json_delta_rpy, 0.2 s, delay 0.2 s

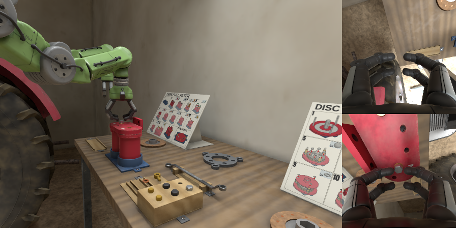R 482 98 959, 3 13 -99, -97 24 0, 19, tips 18 -17 131, 18 17 131, -18 17 131, -18 -17 130. L 529 458 1032, 0 0 -100, -24 -97 0, 15, tips 19 15 131, 18 -16 131, -18 -15 131, -18 16 131. Base. Camera 195 -734 1109, 54 83 -14, 84 -54 2

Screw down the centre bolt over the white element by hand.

{"right": {"position": {"x": -7.3, "y": -4.1, "z": 0.1}, "rotation": {"roll": -0.1, "pitch": -0.1, "yaw": 26.0}}}
